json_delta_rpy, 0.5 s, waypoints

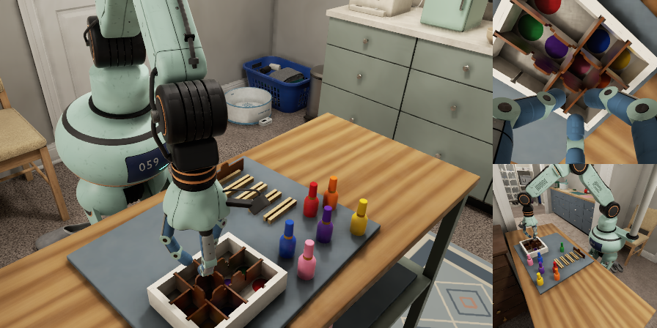R 515 -211 110, 0 -2 -100, 15 -99 2, 21, tips 0 -19 147, 16 9 147, -16 10 147. Base. Camera 880 -487 586, -58 60 -55, 71 70 1

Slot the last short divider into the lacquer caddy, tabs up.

{"arm": {"position": {"x": -88.4, "y": 104.5, "z": 4.8}, "rotation": {"roll": 0.0, "pitch": 0.3, "yaw": 33.5}, "thumb": {"thumb_x": 0.0, "thumb_y": 0.1, "thumb_z": -0.1}, "index": {"index_x": 0.2, "index_y": 0.0, "index_z": 0.0}, "middle": {"middle_x": -0.2, "middle_y": 0.0, "middle_z": -0.2}}, "base": {"forward": 0.0, "left": 0.1, "turn_left": 0.0}}
